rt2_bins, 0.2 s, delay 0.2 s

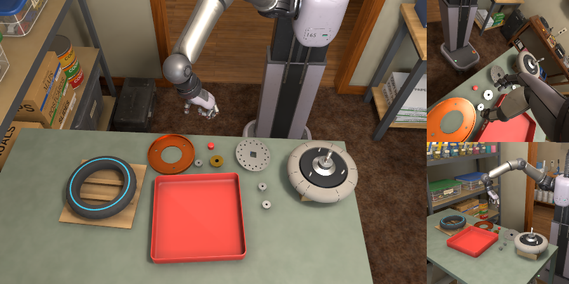R 475 -384 212, -5 -29 -95, -9 95 -29, 52, tips 12 7 104, 20 72 105, 5 72 105, -9 34 55. Base. Camera 1129 -301 984, -58 -3 -81, -5 100 0

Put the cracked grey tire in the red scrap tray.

0 123 151 120 90 147 149 89 128 128 128 128 128 128 128 128 128 128 128 128 128 128 128
